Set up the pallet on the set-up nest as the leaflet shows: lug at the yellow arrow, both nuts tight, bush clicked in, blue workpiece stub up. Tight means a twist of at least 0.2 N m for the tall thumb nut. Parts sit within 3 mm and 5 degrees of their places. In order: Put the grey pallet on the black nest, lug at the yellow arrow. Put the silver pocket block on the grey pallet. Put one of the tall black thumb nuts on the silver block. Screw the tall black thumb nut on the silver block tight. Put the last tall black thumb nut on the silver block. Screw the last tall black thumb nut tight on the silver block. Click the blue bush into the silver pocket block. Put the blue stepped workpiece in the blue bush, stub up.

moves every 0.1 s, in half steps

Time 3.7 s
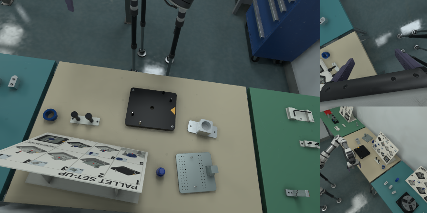C565 R435627417483599501529504596110e530597400

hold
R509500494500494502500
R522502482501486504500
R539504468501478506500
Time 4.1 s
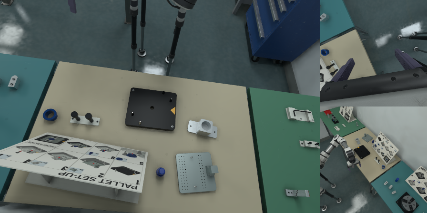C565 R438628414481598501523504597110e533597400

R553506456502470508500
R561506448502464510500
R565508447503462512500
R565506447501462512500
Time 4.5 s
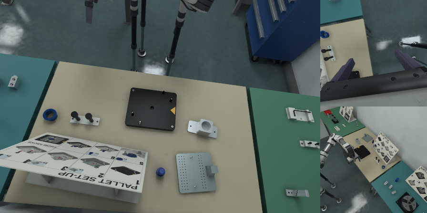C565 R449629405475597497502503600110e548601404

R563506447500462510500
R563506446498462511500
R563508446498462511500
R565508445497462511500
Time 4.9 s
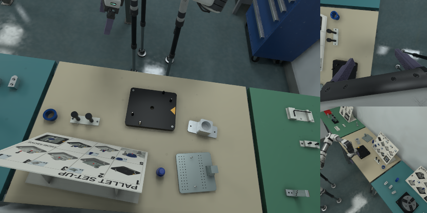C565 R461630394469595490475502597110e563606411

R565506447496462509500
R567506445496462509500e553526539
R567506445496462509500
R567508445496462509500
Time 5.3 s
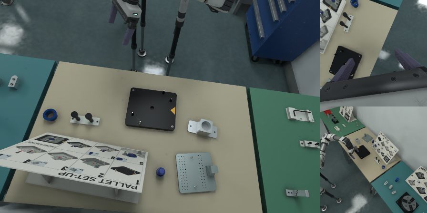C565 R475631383467592479450502587110e575611419

R567508445494462508500
R567506445494462508500
R567506445492462508500
R567506445492462508500
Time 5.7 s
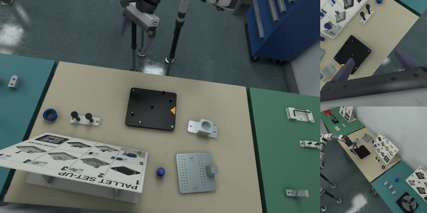C565 R490633371469588464427501568110e582614427

R569508444491462506500
R569506444491462506500
R569506446491462506500
R569506446491462504500
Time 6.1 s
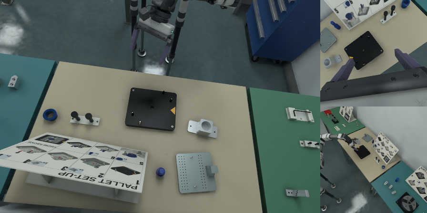C565 R502634361475585454413501549110e588616434

R571506446489462505500
R571506446488462503500
R572508448490462502500e509512512
R571506446490462502500
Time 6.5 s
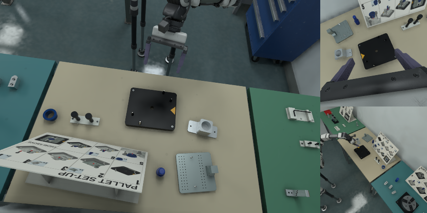C565 R518635348488580441402500521110e590617438

R571506446488462501500
R572506448488462501500
R570506450487464499500
R561506456489468498500
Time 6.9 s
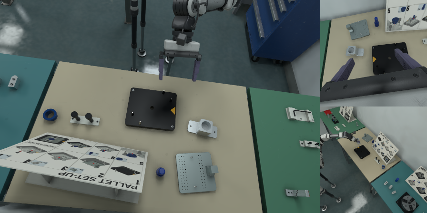C565 R530636339501576435400500498110e590618438

R547504466492476500500
R530502478496484499500
hold
hold
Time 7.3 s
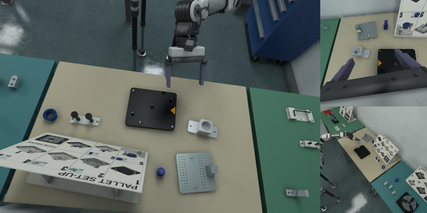C565 R537637334510573433401500486110e590618437

hold
hold
B501501500
B506505503
B514514508
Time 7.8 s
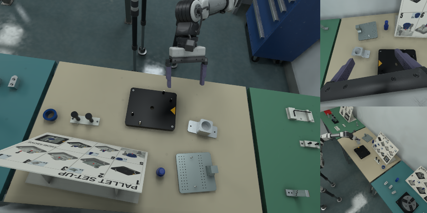C565 R538636333510573432401500485110e591618437

B524523514
B533532519
B539537522
B541540523
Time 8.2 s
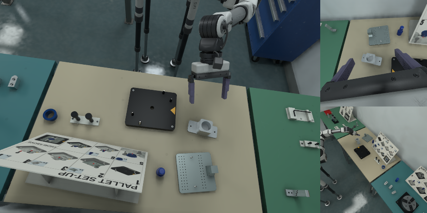C565 R560637318514573433402500480110e605618426

B540539522
B537536521
B531530518
B523522513
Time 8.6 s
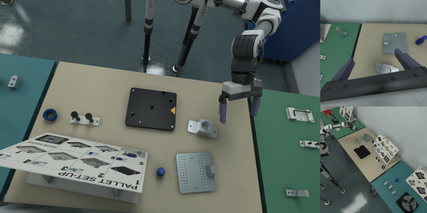C565 R584637303517573434403500475110e623618413

B513513507
hold
hold
hold
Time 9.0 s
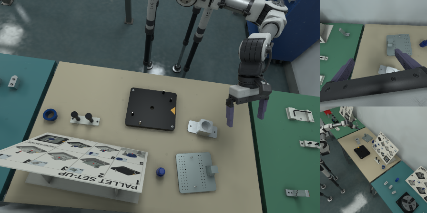C565 R587637301518573434403500474110e627618411

hold
hold
hold
hold
R491516479500504500460
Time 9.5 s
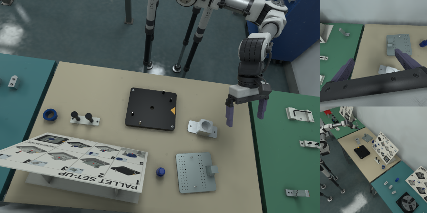C565 R587637301518573434403500474110e627618411

R481536458500508500460
R468556433502510500460
R462566420502512500460
R459570412502514500460
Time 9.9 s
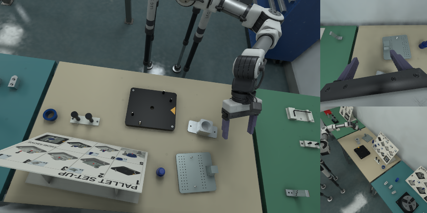C565 R581646289514574434402501480079e622622401

R459572412500516500470
R459572412500516502500
R462570416500514500500
R467556429500512500500
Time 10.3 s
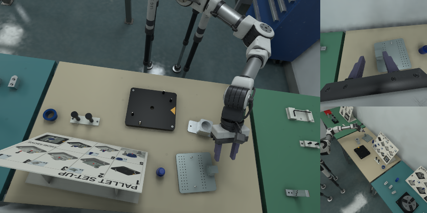C565 R573660272506575434400500491049e613629389

R476540448500508500500
R487520473
R495508491498502500500
hold
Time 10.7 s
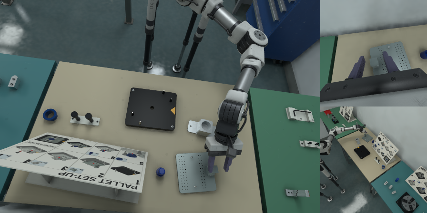C565 R570666265504575434400500494049e608631384

hold
hold
R506520499
R510538499500498500500
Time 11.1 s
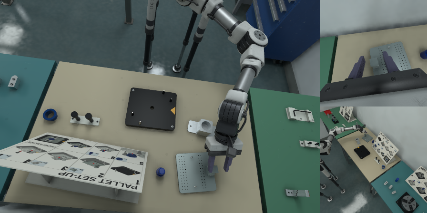C565 R570667265503574433400500495049e608632384

R510550497
R505546495
R504546498
R502544498
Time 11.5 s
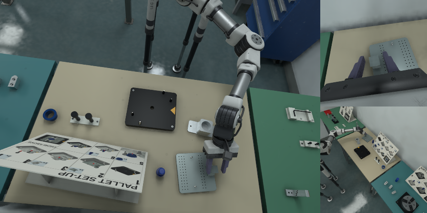C565 R572677264504575433400500494049e608637384

R502540498
R500534498
R500520498
hold
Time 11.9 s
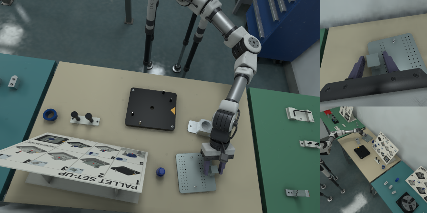C565 R572683264504574433400500494049e607640384

R500502500
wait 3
R500500500500500500460
R500500500500500500460
R500500500500500500460
hold
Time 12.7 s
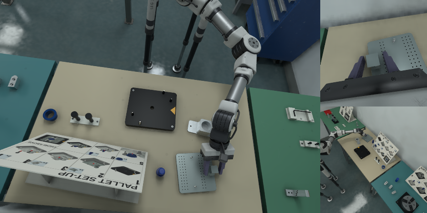C565 R572684263504574433400500494049e607641384

hold
R500500500500500500461
hold
hold
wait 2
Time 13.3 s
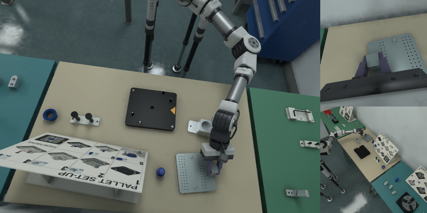C565 R572684263504574433400500494027e607641384

R498474502
R495446507
R484412520
R470400540498502504500
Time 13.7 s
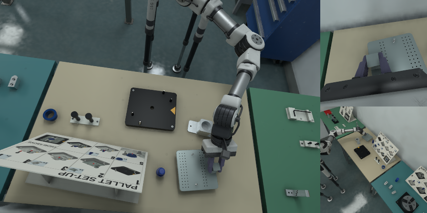C565 R571676265505575434400501494027e608636384

R453408564498504504500
R441432579498506502500
R434458590498506502500
R433476595500506502500
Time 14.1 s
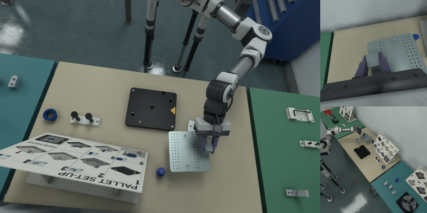C565 R558662283502575433400501498027e614631390

R431488597500506504500
R429494597500506504500
R427502597500508504500e512502517
R429504597500508502500e507502511
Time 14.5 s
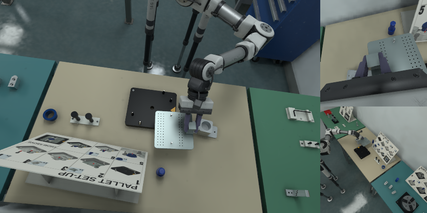C565 R545662302498575434400501503027e617630394

R429506597500506502500e507504507
R429508597500506502500
R429512597500506504500
R432516593500506504500
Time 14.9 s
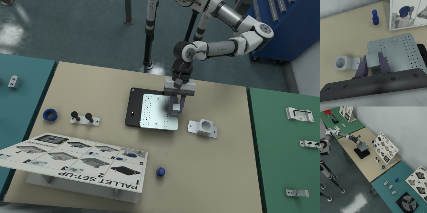C565 R533664319497575434400501507027e617631394

R448524571500506502500
R467528544500504502500
R486518520
hold
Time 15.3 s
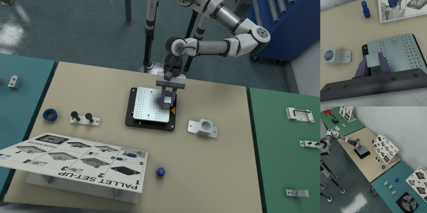C565 R525670329495575434400501509027e615634392

R498496502
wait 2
R500496502500500504500
hold
R502500502498500504500
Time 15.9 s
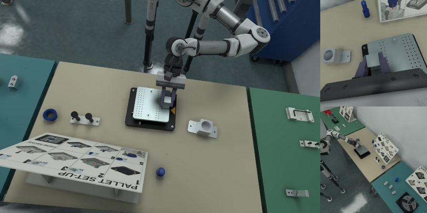C565 R525670329494575435400500509027e615635392

R502506502
R502510502
R502510502
R500514502
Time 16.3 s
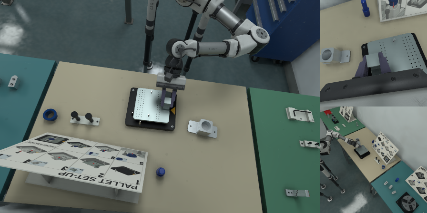C565 R526672329494575434400500509027e616636393

R500518502
R498522502
R500520502
R500516502
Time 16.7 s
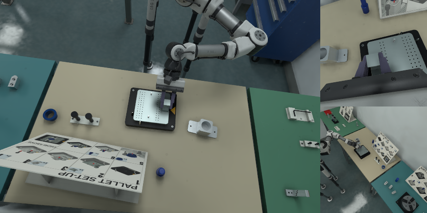C565 R526676329494575434400500509027e616639394

R500510502
R500504502
hold
hold
R500504500502500500515
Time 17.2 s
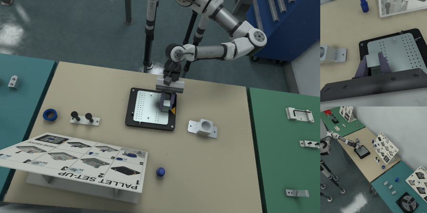C565 R526678329493574433400500509027e616640394

hold
hold
hold
hold
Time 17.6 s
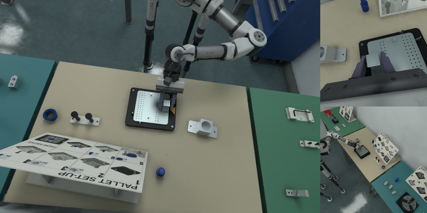C565 R526679329494575434400500509042e616640394

hold
hold
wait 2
R500474500
R500444500
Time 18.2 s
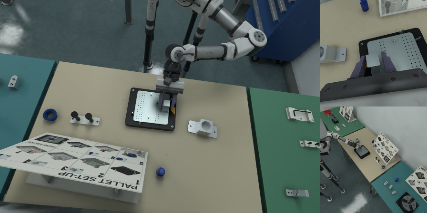C565 R526677329494575434400500509042e616639394

R502414498500498500500e499450488
R505398495500494500500e498440486
R515390492500486500500
R525398489500476500536
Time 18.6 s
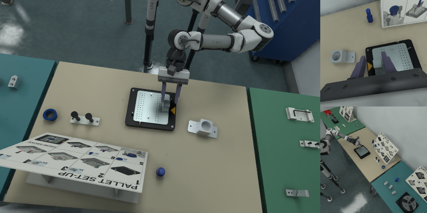C565 R527658329497575434400500505042e615628391

R534430484502468500500
R542466479502462500500
R546500478502460500500
R546518480500460500500
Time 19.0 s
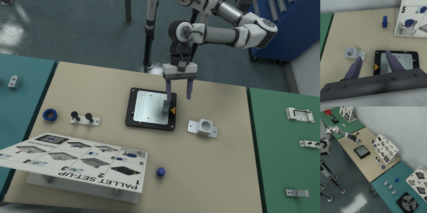C565 R535649325512576436402499480072e613622388

R544526483500460500500e491472493
R544526483502460500500e489442495
R544526483502460500500e487434495
R544528483502460500500e487452493
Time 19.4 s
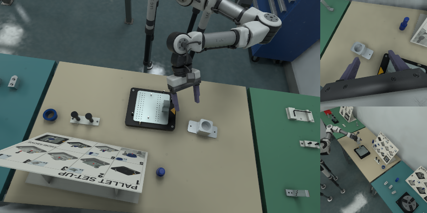C565 R543654322527576442410499457078e611614387

R545528485500460500500e481458490
R545528485500460500500e481460490
R543526485500460500500e480466488
R541526485502462500500e480486484
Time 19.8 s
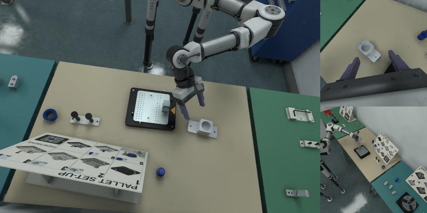C565 R553661318544577453428499431078e607606385

R543526485502462500500e482496484
R543528485502460502500e482490486
R541528485500460502500e482490486
R539528487500460502500
